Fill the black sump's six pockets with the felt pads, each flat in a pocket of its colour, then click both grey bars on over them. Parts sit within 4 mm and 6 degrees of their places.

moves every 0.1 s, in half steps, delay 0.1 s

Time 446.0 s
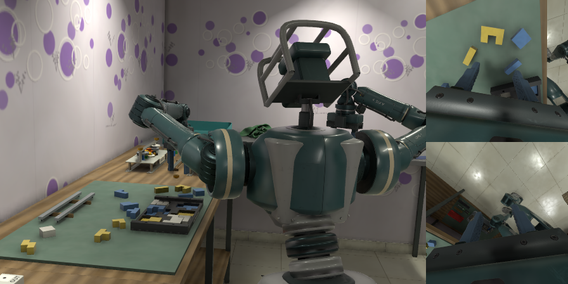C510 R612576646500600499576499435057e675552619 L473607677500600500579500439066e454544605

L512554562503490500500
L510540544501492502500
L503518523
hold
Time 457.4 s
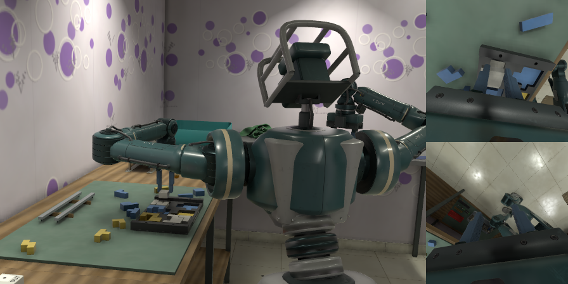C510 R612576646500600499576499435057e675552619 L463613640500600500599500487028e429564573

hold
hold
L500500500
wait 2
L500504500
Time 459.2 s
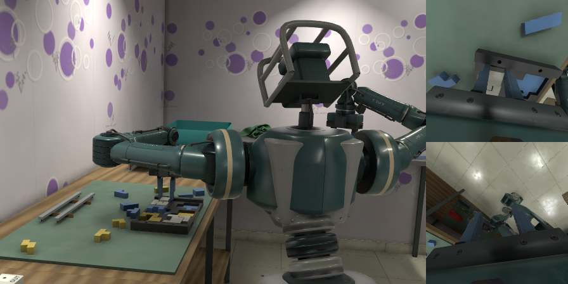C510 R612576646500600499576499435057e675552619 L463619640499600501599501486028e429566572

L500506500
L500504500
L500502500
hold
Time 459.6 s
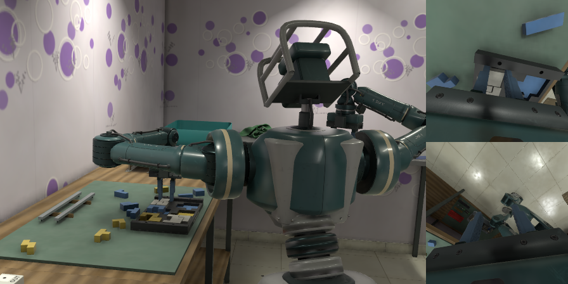C510 R612576646500600499576499435057e675552619 L463620640499600501599501486028e429566572

hold
L500500500500500500511
hold
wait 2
L500494500
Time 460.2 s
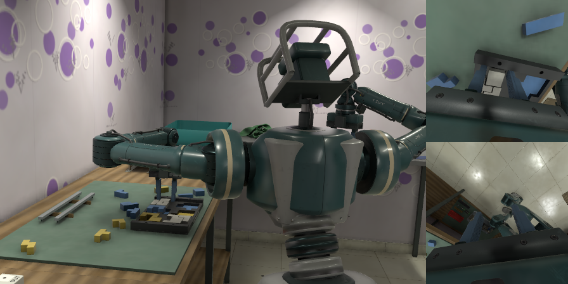C510 R612576646500600499576499435057e675552619 L463620640499600501599501486039e429566572

L500476500
L498466491500506500492
L489476470500518500500
L478488444500534500500
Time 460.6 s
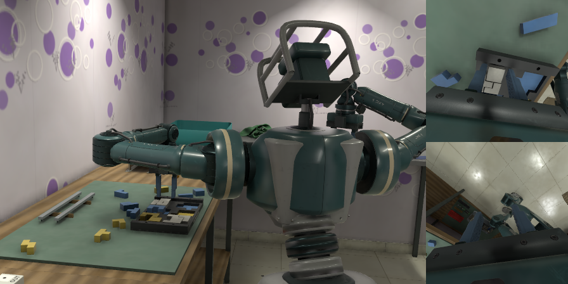C510 R612576646500600499576499435057e675552619 L462615638499600501598501482032e428565570

L466490417500548500500
L460492399499554498500
L458496390499556498500
L458498390500558500500
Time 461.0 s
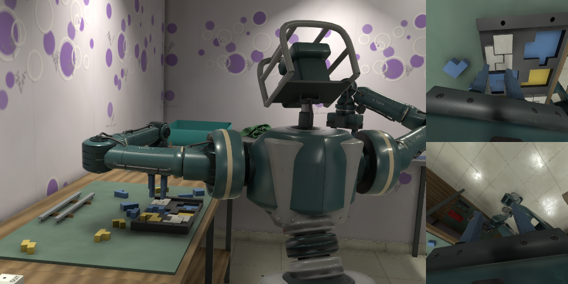C510 R612576646500600499576499435057e675552619 L454614619499600501586501449031e426567547

L458500390500558500500
Re498500501 L458500390498558501500e532524377
L458502390497558500500e542530384
L457502393499558498500
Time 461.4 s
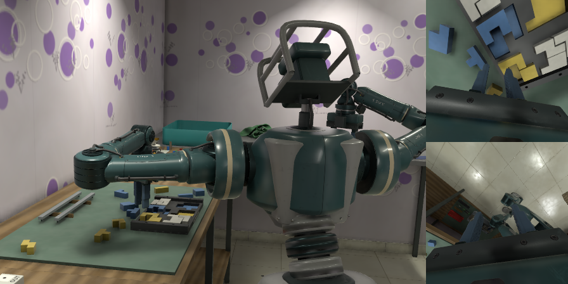C510 R612576646500600499576499435057e675552619 L445614595499600501556502417031e432572519

L458504390500558500500e566512390
L460504393498560501500e573492393
L462506402498560501500e572480414
L466508417498554501500
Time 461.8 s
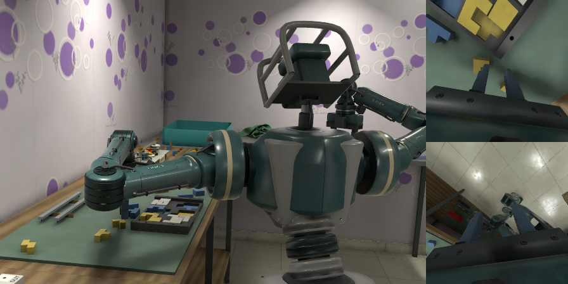C510 R612576646500600499576499435057e675552619 L436614572499600500516500401031e447572496

L473508437500544500500
L483508460500532500500
L492504481
L498502494498504501500
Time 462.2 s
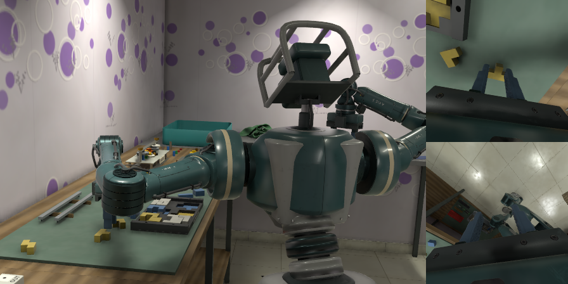C510 R612576646500600499576499435057e675552619 L431616560499600500487500401031e455572489

L500500500
hold
hold
L498516501
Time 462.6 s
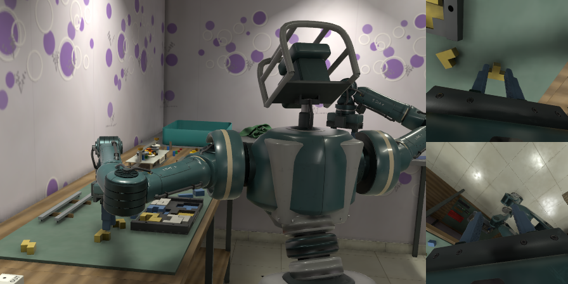C510 R612576646500600499576499435057e675552619 L431616559498600500487499401031e455572489

L498532501
L498528501
L500514500503500500479
L500506500
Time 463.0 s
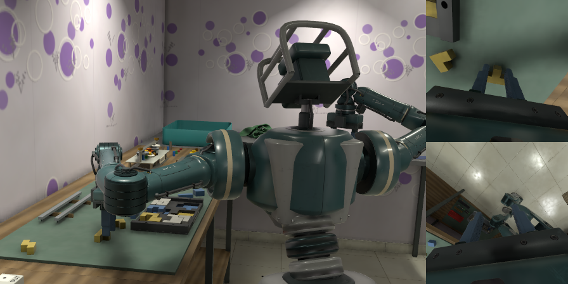C510 R612576646500600499576499435057e675552619 L431621560498600500487499401031e455572489

L500502500500500500500
hold
hold
hold
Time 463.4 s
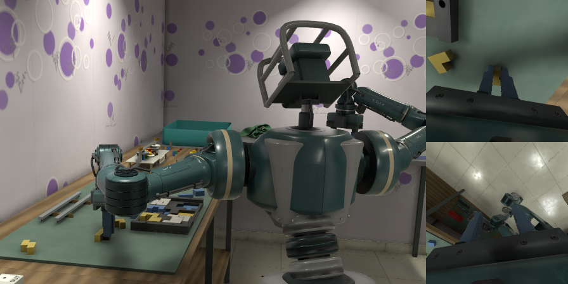C510 R612576646500600499576499435057e675552619 L431622560498600500487500401014e456572489

L500494500
L500470500e497506503
L501450502500496500500
L502460506500478500500
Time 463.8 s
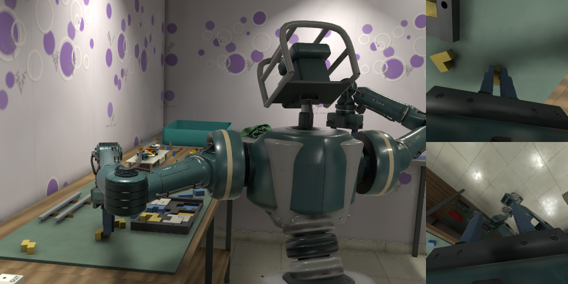C510 R612576646500600499576499435057e675552619 L431617560498600500487500401013e455572489

L506482513500458500500
L512492521500440500500e484494513
L514494527500426500500e480496516
L515494529500420500500e478494518
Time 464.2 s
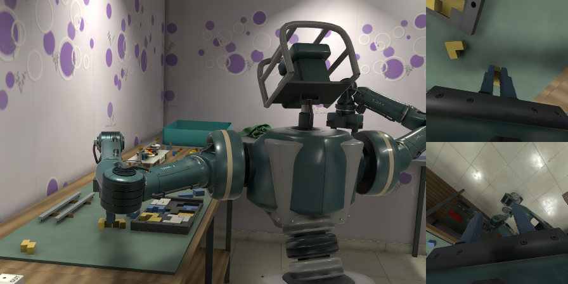C510 R612576646500600499576499435057e675552619 L432613563498600500522501403012e452571492

L515496529500418500500e478494520
L517496530500418500500e476494522
L515498531500418500500e475490526
L514498530500418500500e476492524
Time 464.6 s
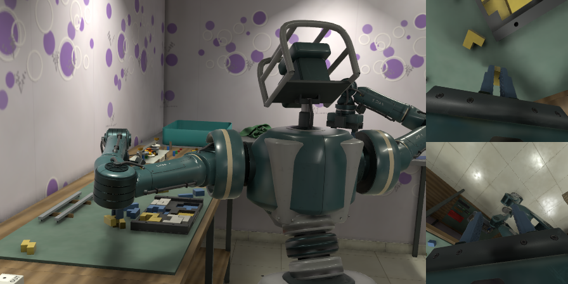C510 R612576646500600499576499435057e675552619 L436612570498600500574502433012e446569497

L515498529502418499500e477496526
L515498529502418499500e480498526
L515498529500418500500
L515498529500418500500
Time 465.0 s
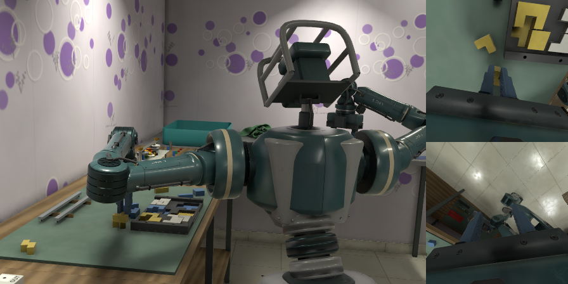C510 R612576646500600499576499435057e675552619 L439611576498600501599502488012e442568503

L515498529500418500500
L515498529502418499500e480500532
L517498530502416499500
L515500529500416500500
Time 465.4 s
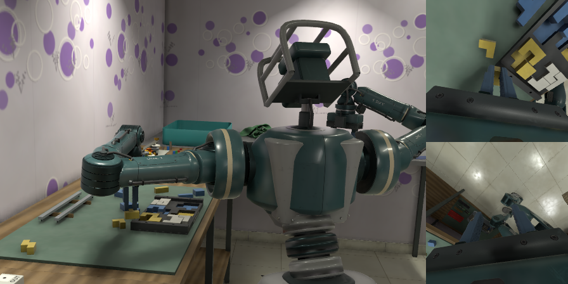C510 R612576646500600499576499435057e675551619 L443611582498600501588501548012e437567509

L517502527500418500500
L516502526500418500500
L513502523500420500500e485506525
L509504518500434500500
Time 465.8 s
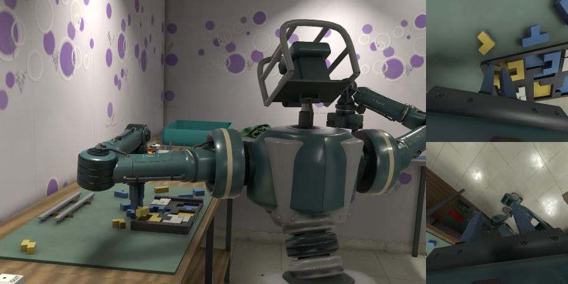C510 R612576646500600499576499435057e675552619 L446611588498600501544500590012e434566516

L506504511502450499500
L504508505502472499500
L501512502
hold
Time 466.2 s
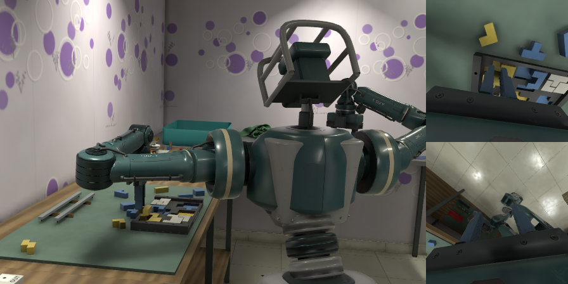C510 R612576646500600499576499435057e675552619 L447613591499600501514499599012e433566517

hold
L500500500
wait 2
L497504500498500501500
L497508500
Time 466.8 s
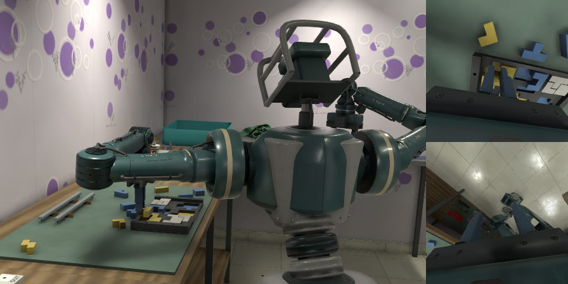C510 R612576646500600499576499435057e675552619 L447614591499600501515499599012e433566517

L499508498
L500506500
L500506500
L500508500
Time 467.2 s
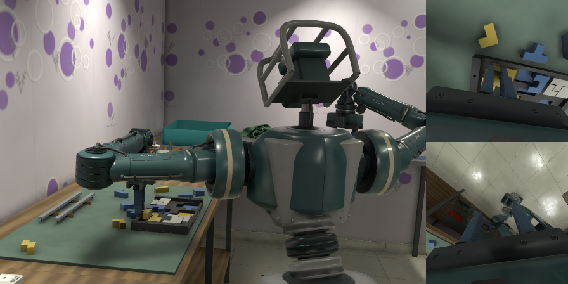C510 R612576646500600499576499435057e675552619 L447615591498600501515500599012e433566517

L500506500
L500506500
L500506500
L500506500
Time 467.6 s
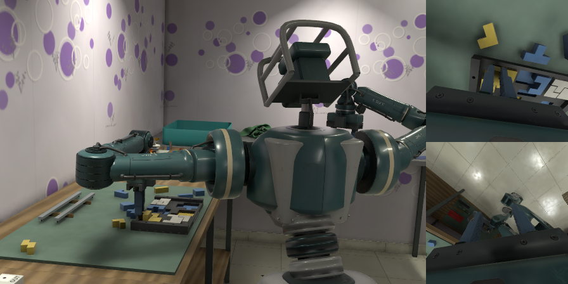C510 R612576646500600499576499435057e675552619 L447617591498600501515500599012e433566517

L500506500
L500506500
L500506500
L500504500
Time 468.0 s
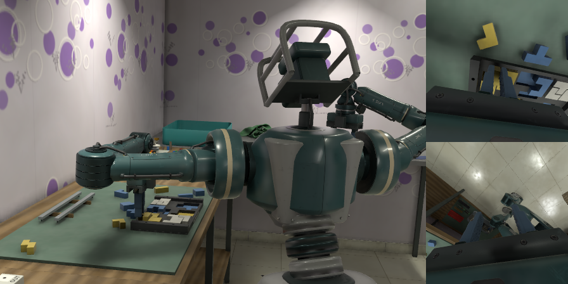C510 R612576646500600499576499435057e675552619 L447618591498600501515500599012e433566517

hold
hold
L500500500500500500509
hold
hold
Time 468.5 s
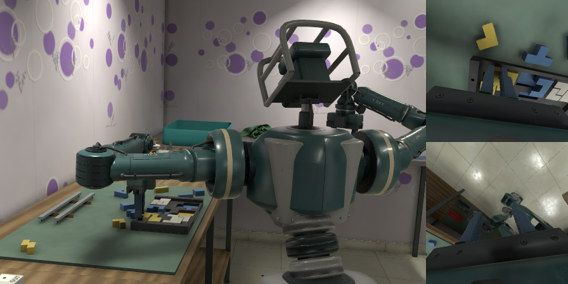C510 R612576646500600499576499435057e675552619 L447618591498600501515500599017e433566517

hold
L500494500
L500484500
L500482500
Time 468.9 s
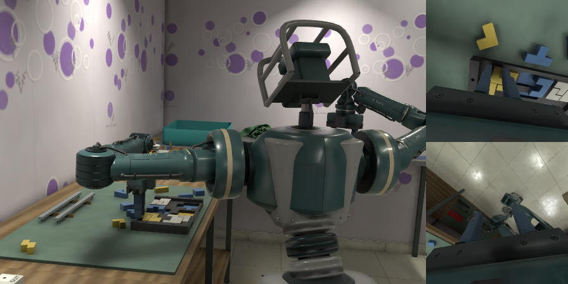C510 R612576646500600499576499435057e675552619 L447617591498600501515500599021e433566517

L500490500
hold
hold
L479494494500484500509
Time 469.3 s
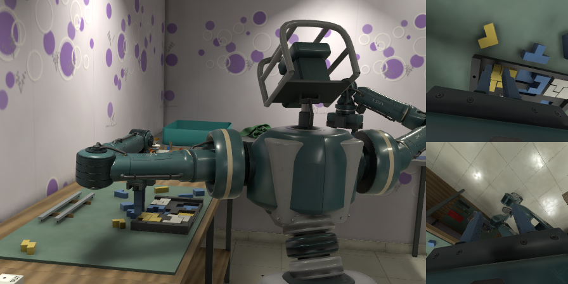C510 R612576646500600499576499435057e675552619 L447615591498600501515500599021e433566517

L456488487500466500500
L437492482500452500500
L428500481500444500500e513502474
L438508483500448500500
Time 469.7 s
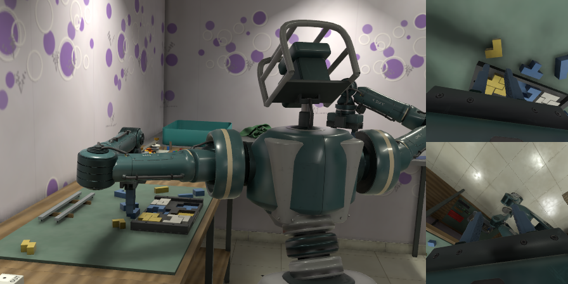C510 R612576646500600499576499435057e675552619 L437614588498600500487499599030e435565512

L456512487500462500500
L477510493498480501500
hold
hold
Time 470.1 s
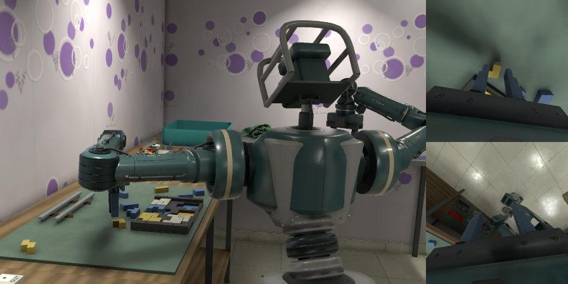C510 R612576646500600499576499435057e675552619 L428616585499600500464500593030e436565511

hold
L500520500503500500500
L502536499
L502530499
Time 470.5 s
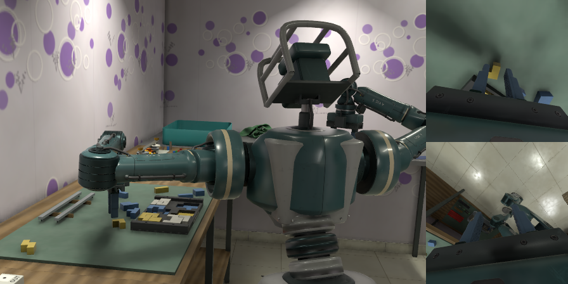C510 R612576646500600499576499435057e675552619 L428619585498600501464499593030e437565510

L500516500501500502480
hold
hold
hold
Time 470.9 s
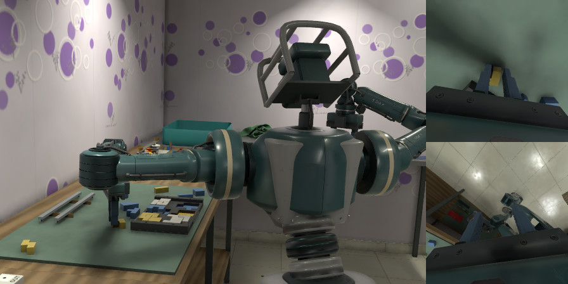C510 R612576646500600499576499435057e675552619 L428622585498600501464498593016e437565510

hold
hold
L500496500
L500472500
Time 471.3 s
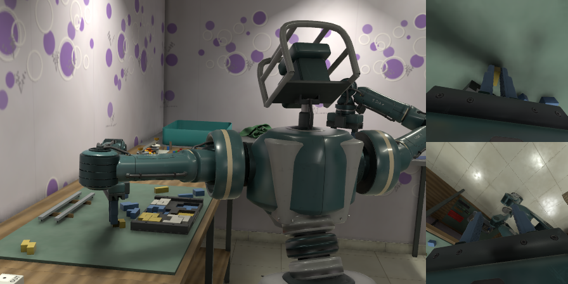C510 R612576646500600499576499435057e675552619 L428622585498600501464498593013e437565510

L504448502500504500500
L519458511500524500500
L539480520499546498500e486512521
L561490531499568498500
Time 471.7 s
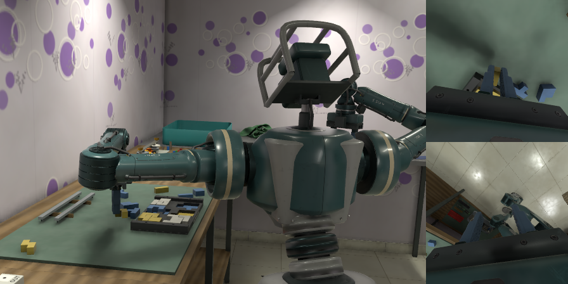C510 R612576646500600499576499435057e675552619 L433614587498600501481498598013e436566512

L580492538500582500500
L590494541500588500500
L591494542500590500500
L589496544500588500500
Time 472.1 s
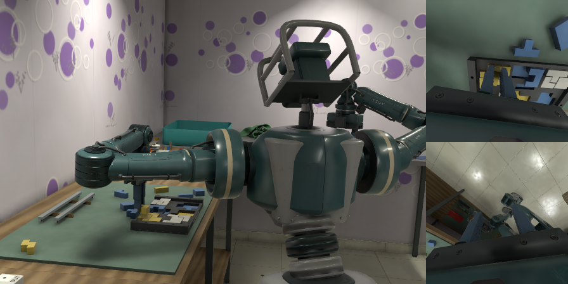C510 R612576646500600499576499435057e675552619 L451612596498600502544499590013e430566524

L591498542500588500500
L591498542499588498500
L588498542500588497500
L583500539500588497500
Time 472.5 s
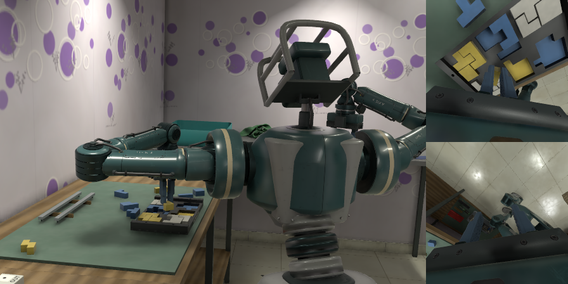C510 R612576646500600499576499435057e675552619 L471612606499600502590500543013e426568546

L575502535500586500500
L558504528500572500500e506502580
L541506519502554499500e506496552
L520510509502528499500
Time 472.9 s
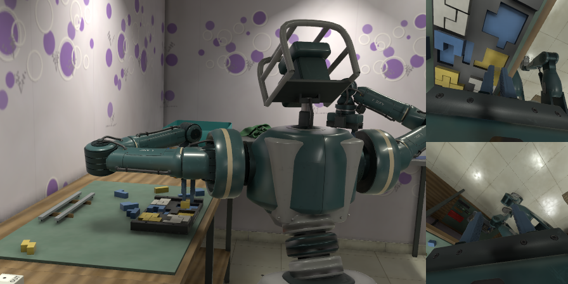C510 R612576646500600499576499435057e675552619 L484612612500600502599501490013e427569564

L507512502
L500508500
L499504498500500500500
hold
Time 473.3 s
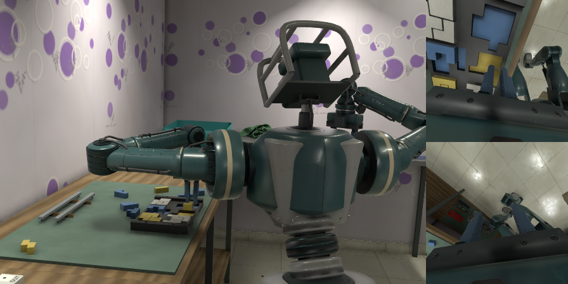C510 R612576646500600499576499435057e675552619 L485614612500600502599500486013e427570565

hold
hold
L500502503
L500506503498500501500
L500510500
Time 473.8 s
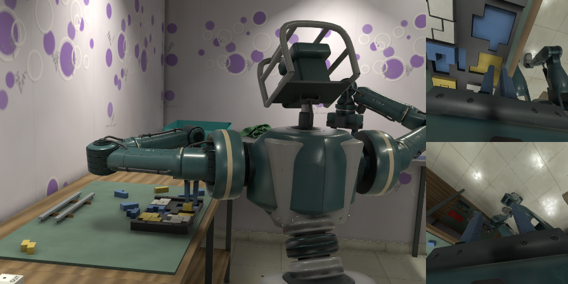C510 R612576646500600499576499435057e675552619 L485615612500600501599501486013e427570565

L500512500
L500512500
L500510500
L500510500
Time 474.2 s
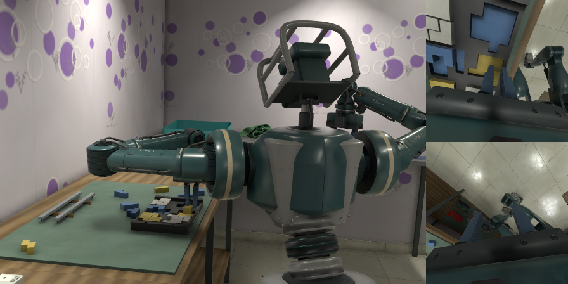C510 R612576646500600499576499435057e675552619 L485617612499600501599501486013e427571565

L500512500
L502510499
L503508497
L503508497
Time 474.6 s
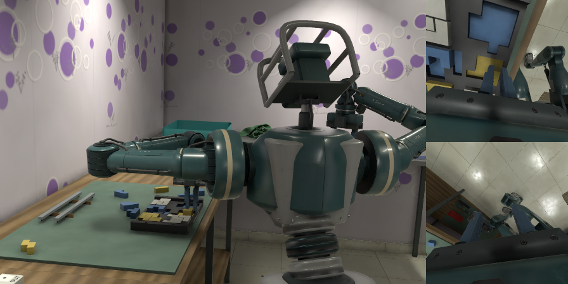C510 R612576646500600499576499435057e675552619 L485619612499600501599501486013e427571565

L503508497
hold
L500502500
hold
